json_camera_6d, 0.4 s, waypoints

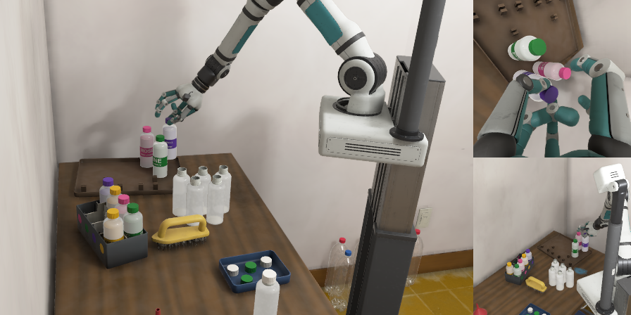R -236 -136 1876, -68 69 23, -34 -58 74, 49, tips 0 -19 147, 55 -17 147, 34 46 146, -13 18 147, 20 6 93. Base. Camera 854, 6 -91 -41
{"arm": {"position": [-0.236, -0.136, 1.876], "rotation": [-0.649, -0.429, -0.628, -0.337, -0.578, 0.743], "gripper": 0.049, "thumb": [0.000, -0.019, 0.147], "index": [0.055, -0.017, 0.147], "middle": [0.034, 0.046, 0.146], "ring": [-0.013, 0.018, 0.147], "little": [0.020, 0.006, 0.093]}, "base": [0.000, 0.000, 0.000]}

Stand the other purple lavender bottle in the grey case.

{"arm": {"position": [-0.232, -0.223, 1.823], "rotation": [-0.642, -0.424, -0.639, -0.352, -0.577, 0.737], "gripper": 0.035, "thumb": [0.000, -0.010, 0.142], "index": [0.055, -0.018, 0.147], "middle": [0.033, 0.046, 0.146], "ring": [-0.006, 0.005, 0.140], "little": [0.020, 0.006, 0.092]}, "base": [0.000, 0.000, 0.000]}
